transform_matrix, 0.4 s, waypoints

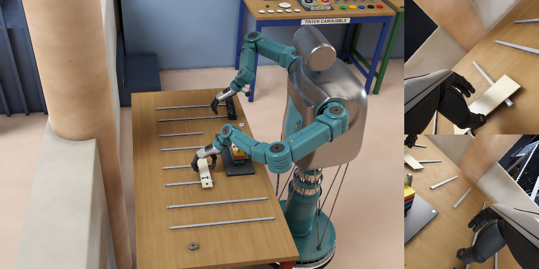R 414 -243 84, -1 0 -100, 100 -6 -1, 51, tips 15 14 124, 21 79 125, 4 79 125. L 562 117 41, 0 0 -100, -100 0 0, 51, tips 15 -14 124, 21 -80 125, 4 -80 125. Base. Camera 822 1532 1333, -13 -78 -61, -99 15 2
right matrix: 0.062 0.998 -0.006 0.414 0.998 -0.062 0.000 -0.243 -0.001 -0.006 -1.000 0.084; gripper: 0.051; thumb: 0.015 0.014 0.124; index: 0.021 0.079 0.125; middle: 0.004 0.079 0.125
left matrix: -0.002 -1.000 0.003 0.562 -1.000 0.002 0.001 0.117 -0.001 -0.003 -1.000 0.041; gripper: 0.051; thumb: 0.015 -0.014 0.124; index: 0.021 -0.080 0.125; middle: 0.004 -0.080 0.125
base: 0.000 0.000 0.000

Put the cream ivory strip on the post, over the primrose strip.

right matrix: 0.097 0.995 -0.005 0.367 0.995 -0.097 -0.003 -0.343 -0.004 -0.005 -1.000 0.049; middle: 0.004 0.080 0.125
left matrix: -0.002 -1.000 0.003 0.562 -1.000 0.002 0.002 0.117 -0.002 -0.003 -1.000 0.042
